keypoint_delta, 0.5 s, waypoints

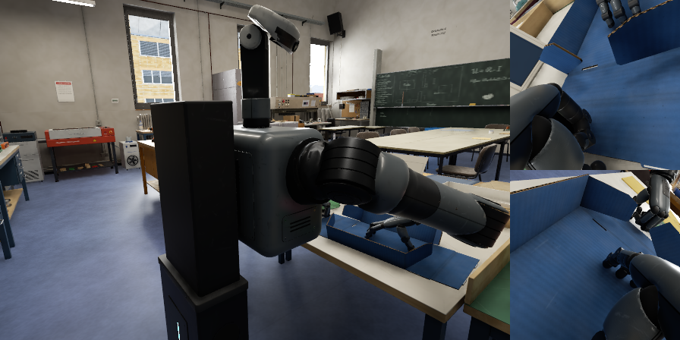R 475 493 901, -1 100 1, -65 -2 76, 96, tips 17 -37 106, 32 130 106, 6 131 107, -20 130 104. L 280 494 1149, -1 100 1, -98 -1 18, 1, tips 17 -23 108, 24 -36 73, 6 -44 75, -13 -40 67. Base. Camera 1292, -1 22 98, 100 2 0

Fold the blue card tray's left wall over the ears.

R501509500498500498498502498t500507506i500500500m500491504r500500500 L505503496504501499495501501t500500500i500500500m500500500r500501500
